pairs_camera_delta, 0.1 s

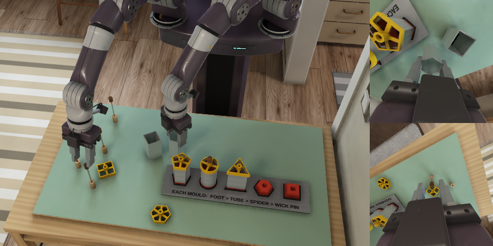R -297 105 1227, -9 79 60, -92 -30 25, 39. L -27 45 1355, 0 65 76, -63 -59 50, 47. Base. Camera 2018, 0 -65 -76

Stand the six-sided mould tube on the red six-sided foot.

R: position x=+0 y=-1 z=+0 rotation rx=+0.0 ry=+0.0 rz=+0.0 | L: position x=+35 y=-19 z=-23 rotation rx=+0.0 ry=-0.9 rz=-1.2 grip=-10 | base forward=+0 left=+0 turn_left=+0.0
